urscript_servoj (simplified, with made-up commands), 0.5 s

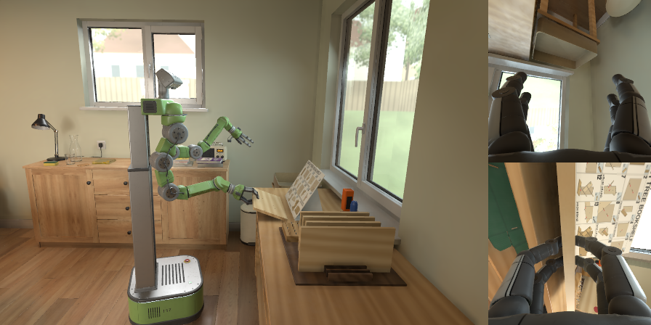R joints -18 -29 28 97 -38 -50 69, 552 -181 795, 90 -26 -35, 34 -10 93, 8, tips 18 -12 146, 18 12 145, -18 12 146, -18 -12 146. L joints 16 -9 82 64 38 -107 -59, 631 344 1069, 75 16 -64, -21 98 0, 126, tips 18 74 147, 18 -74 147, -18 -74 147, -18 74 147. Torso joints 621. Base. Camera 37 -1741 1362, 26 94 -20, 96 -27 1
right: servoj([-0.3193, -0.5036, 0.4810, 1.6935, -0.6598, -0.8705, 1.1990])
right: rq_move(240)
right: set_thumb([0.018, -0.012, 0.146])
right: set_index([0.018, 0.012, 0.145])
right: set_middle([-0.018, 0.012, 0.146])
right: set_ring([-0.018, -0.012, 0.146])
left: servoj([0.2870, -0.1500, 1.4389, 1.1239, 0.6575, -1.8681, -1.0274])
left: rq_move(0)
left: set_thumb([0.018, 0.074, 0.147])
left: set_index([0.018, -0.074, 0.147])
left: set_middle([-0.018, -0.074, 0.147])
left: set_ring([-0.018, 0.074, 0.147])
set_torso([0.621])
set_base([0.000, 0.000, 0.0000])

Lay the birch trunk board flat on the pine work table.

right: servoj([-0.3927, -0.3242, 0.1182, 1.5341, -1.5442, -0.7937, 2.0699])
right: rq_move(255)
right: set_thumb([0.018, 0.023, 0.122])
right: set_index([0.018, -0.035, 0.107])
right: set_middle([-0.018, -0.036, 0.107])
right: set_ring([-0.018, 0.034, 0.109])
left: servoj([0.2874, -0.1517, 1.4390, 1.1257, 0.6573, -1.8673, -1.0281])
